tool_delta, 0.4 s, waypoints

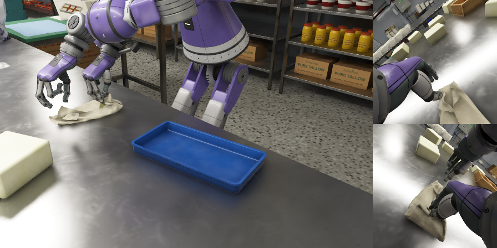R -274 429 1012, 0 100 0, -73 0 -69, 0, tips 15 37 125, 23 48 125, 8 47 125, -10 43 56. L -376 393 913, 0 100 0, 73 0 68, 35, tips 15 -22 124, 23 -71 125, 6 -72 125, -10 -40 66. Base. Camera 466, 0 46 89, 100 0 0

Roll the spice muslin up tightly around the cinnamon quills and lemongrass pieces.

R500501501500500500500t502522491i498492497m498491495r500500500 L500500500500500500501t500500500m500499500r500500500 B500500500
